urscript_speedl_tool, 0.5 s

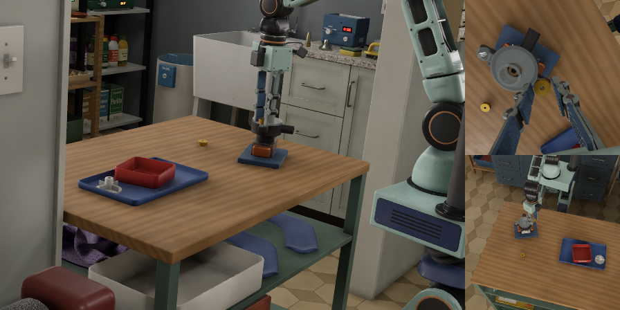R 127 456 1920, 0 100 0, 52 0 -85, 34. Base. Camera 1469, 3 28 96, 100 -10 0

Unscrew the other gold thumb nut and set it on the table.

speedl(in_tool([0.001, 0.002, 0.000, 0.00, 0.00, 2.10]), a=5)
rq_move(191)
set_base([0.000, 0.000, 0.000])
